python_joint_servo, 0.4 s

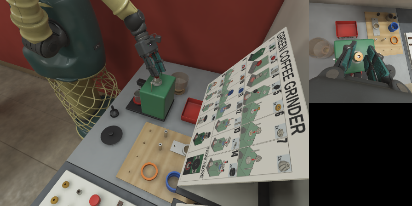R joints 160 9 22 130 -84 -35 110, 653 -145 1029, 52 -21 -83, -37 -93 0, 31. Torso joints 558. Camera 879 -715 1491, -26 61 -75, 93 37 -2
arm.servo_j([2.798, 0.155, 0.389, 2.261, -1.471, -0.606, 1.917])
arm.gripper.move(0.031)
torso.move(0.558)

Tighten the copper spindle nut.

arm.servo_j([2.737, 0.292, 0.451, 2.182, -1.191, -0.715, 1.597])
